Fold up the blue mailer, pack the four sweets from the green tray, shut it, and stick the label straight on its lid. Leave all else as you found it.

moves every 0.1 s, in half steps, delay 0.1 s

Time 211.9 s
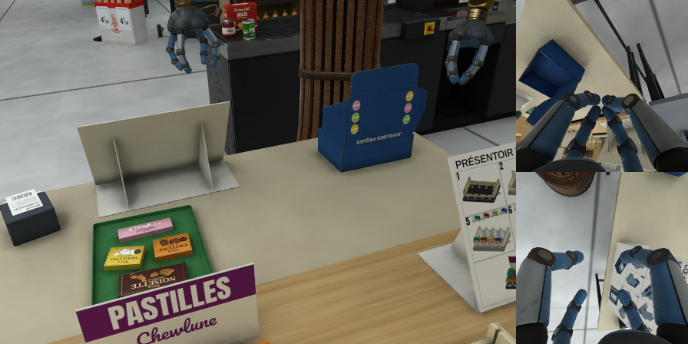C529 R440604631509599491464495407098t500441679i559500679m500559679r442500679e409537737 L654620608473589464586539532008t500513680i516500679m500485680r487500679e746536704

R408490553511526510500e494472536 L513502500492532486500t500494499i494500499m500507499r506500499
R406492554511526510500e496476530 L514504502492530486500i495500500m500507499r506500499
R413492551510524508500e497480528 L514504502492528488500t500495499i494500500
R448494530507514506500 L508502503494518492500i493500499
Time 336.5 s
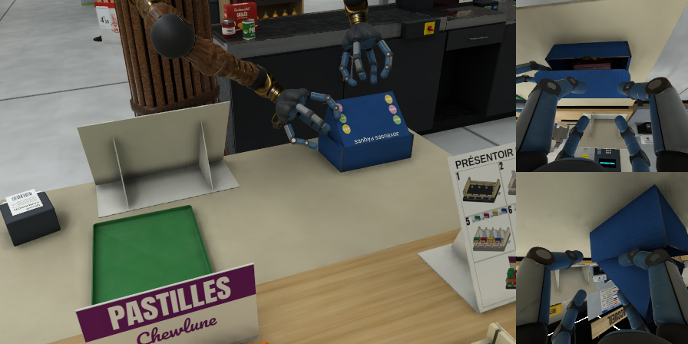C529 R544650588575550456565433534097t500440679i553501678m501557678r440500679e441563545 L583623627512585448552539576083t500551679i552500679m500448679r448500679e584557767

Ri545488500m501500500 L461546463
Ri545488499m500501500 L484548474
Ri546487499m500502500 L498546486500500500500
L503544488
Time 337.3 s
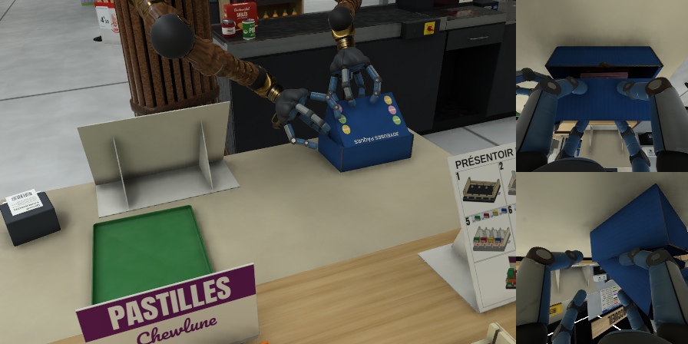C529 R544650588575550456565432534099t500440679i555501678m501559678r440500679e441563545 L575639616515587452549535579083t500551679i551500679m500448679r448499679e584570751

Ri549486497 L501538493e495518489
L501540497e491522495
R502514504t500503500i519492503m500496500r504500500 L500536504t500504500i504498500m501496500r496501499e490520502
R493496503t500509500i498497502m500491500r510500500 L495524522t500505500i505498500e489514518
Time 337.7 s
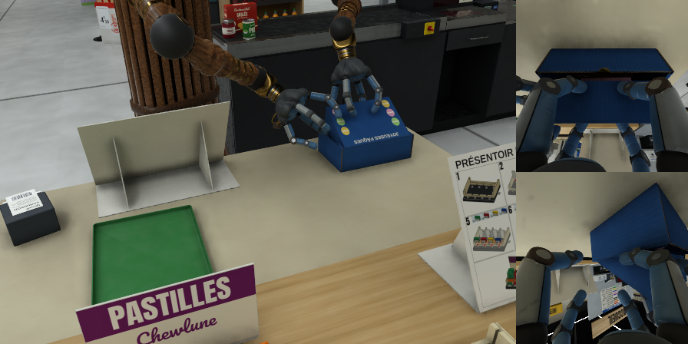C529 R544650587575549456565432534100t500440679i556501678m500560679r440500679e441562545 L575648614515587452550535579085t500552679i553502679m499447679r447499679e583574749

R478478501t500512500i491498501m500488500r513500500 L488514536i504498500m502496501r496502500e489506529
R456462500t500512500i488499500m500488500r513500500 L488516532i502498500
R437456496t500512500i486501499m500488500r513500500 L491530519m503501500
R426458496t500512500i487501500m500488500r513500500e461472476 L493532510t500499500i501501501m503503499r502503500
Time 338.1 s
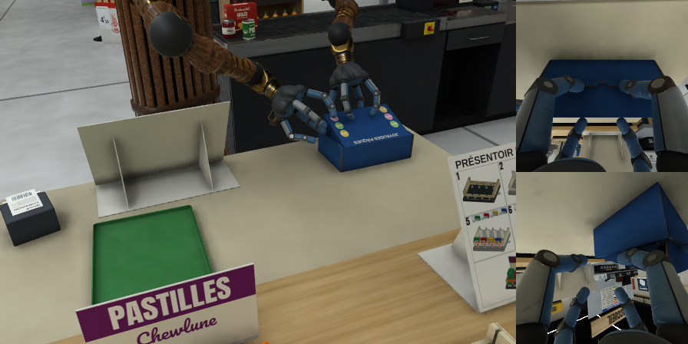C529 R540646587574550455566434535077t500452679i550499679m500549679r452500679e439560543 L575653619515586452549536579096t500557679i555498678m499441680r442499679e581576755

R423462495t500512500i487500500m500487500r513500500e461470478 L495528504t500499500i499501500
R425462495t500512500i487500500m500487500r513500500 L496526502m502503499r503502500
R432466496t500505500i494500499m500494499r507500499 L496524502i499501500m502503500r504501500
R460478499t500505500i494500499m500494499r505500499 L496522502m501503500
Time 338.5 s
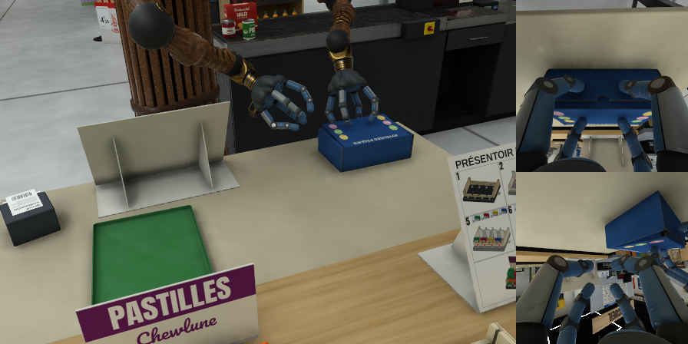C529 R525638587574549454566434536051t500466679i536500679m500536679r465500680e429554537 L574658620515586452549536579094t500556679i557499679m500442679r442501679e579580755

Rt500503499i494500498m500494498r506500498 L498520501
R497500499t500510496i485500494m500485494r515500494 Lr504500499
Rt500501500i499500500m500499500r501500500 Lm501503500
Rt500506498i493500497m500493497r507500497
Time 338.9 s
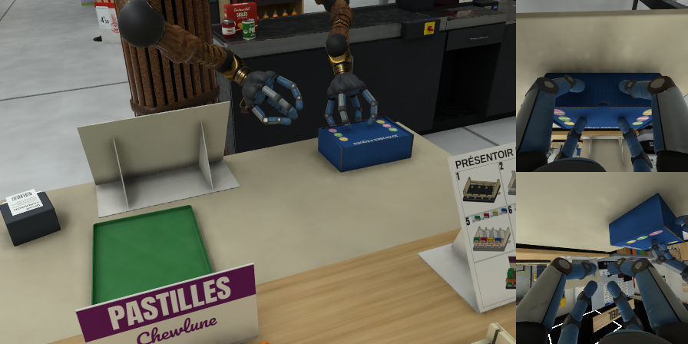C529 R518634586574549454566434536031t500474678i525500677m500525677r476500677e425552536 L574662620515586451550536579093t500556679i556500679m500443679r442500679e577581756

Rt500496502i506500503m500506503r492500503 Lm501504500r505500500
R498500501
Lr506500500
R500490496500498500500 L498500501t500497500i497500500m500505500r505500500
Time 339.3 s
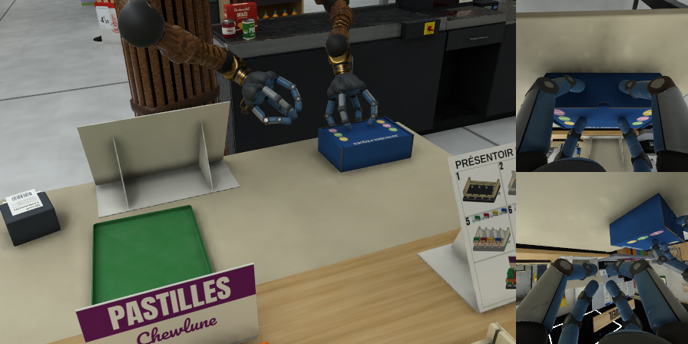C529 R518634586574549454566434535031t500474678i525500677m500525677r475500678e425552536 L574662620515586451550537579093t500556679i556500679m500443679r442500679e577582756

R507458477499490503500i501500501e485430482 L496462506t500491500i491500500m500509500r509500500
R513426461501482506500e469376475 L497422512504498500500t500488500i488500500m500512500r512500500
R513414457501480506500e457356478 L501406522505492502500t500488500i488500500m500512500r512500500e513468500
R514418454499478507500e452356487 L508412532507486506500t500488500i488500500m500512500r512500500e520450511
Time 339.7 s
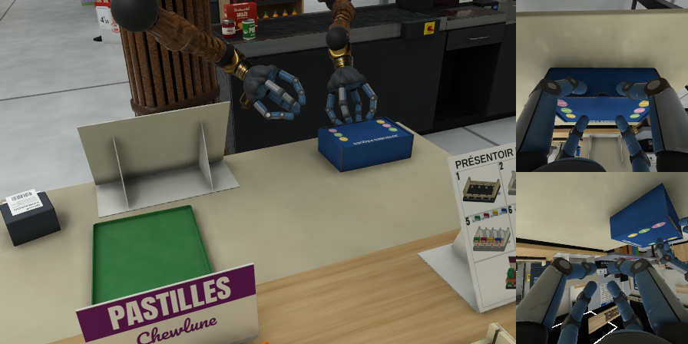C529 R520628583575550457565435539035t500473679i528500679m500527678r472500679e422538533 L574656621515586452549536579081t500550679i551500679m500449679r449500679e579577757

R519430454499476507500e453364497 L519422542508478507500t500488500i488500500m500512500r512500500e523442512
R525444453500472509500e458378508 L531430548510472508500t500488500i488500500m500512500r512500500
R529464452500470509500e456406509 L533436549513470509500t500489500i487500500m500513500r513500500
R530474451500468509500e452440506 L534436550514470511500t500495500i494500500m500507500r507500500
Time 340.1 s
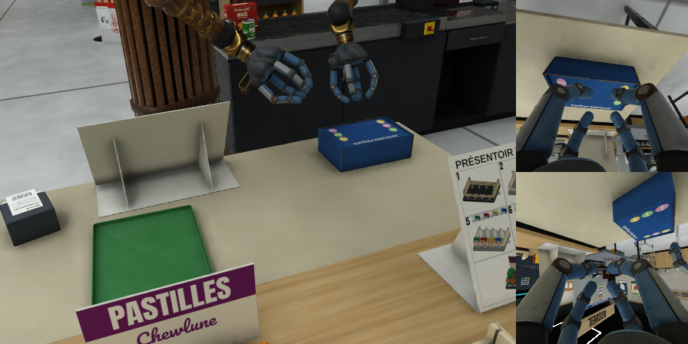C529 R525611572579555472561440552035t500473679i528500679m500527678r472500679e412509532 L578637631518590460534533588048t500532679i535500679m500465679r465500679e582567762

R532484450501468511500e468452508 L532436551514468511500t500496500i494500500m500506500r506500500
R535486451501466511500e492448512 L532434551513468509500t500497499i495500498m500505498r505500498
R535488451501466511500e512450517 L532436551513468509500t500490495i486500493m500514493r514500493
R536490453499466512500 L535436552514468511500t500498499i495500498m500505498r505500498
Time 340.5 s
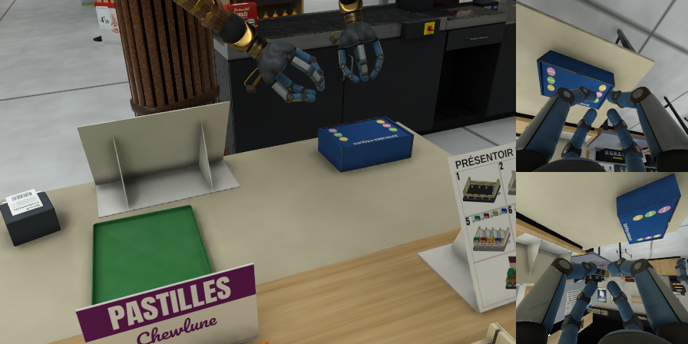C529 R533607562579561491551444566035t500473679i528500679m500527678r472500679e406496534 L586623642519594473509526596032t500525679i526500679m500474679r474500679e584558765

R536490453498466510500 L535436552514470511500t500502502i503500502m500498502r498500502
R536488453500466509500 L535436552513470509500t500505503
R535488451501466511500 L532436551513468509500
R531490457499470512500 L529442548513470509500e507454506
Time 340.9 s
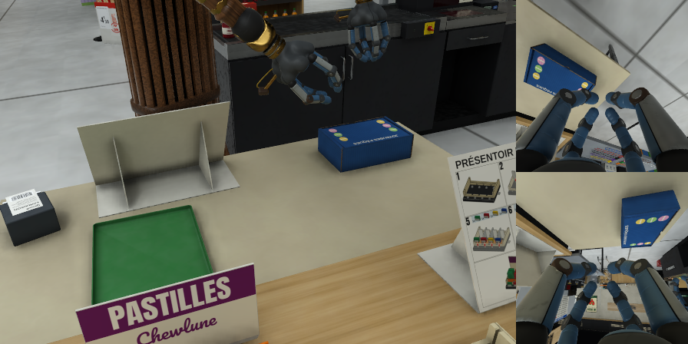C529 R542605552573567511536448577035t500473679i528500679m500527678r472500679e411489537 L593610654516598486485516597027t500524679i523500678m500477678r477500678e585549768

R515494475498484505500 L517464527507482506500
R502496495 L504486509
R496498502500500500500
hold
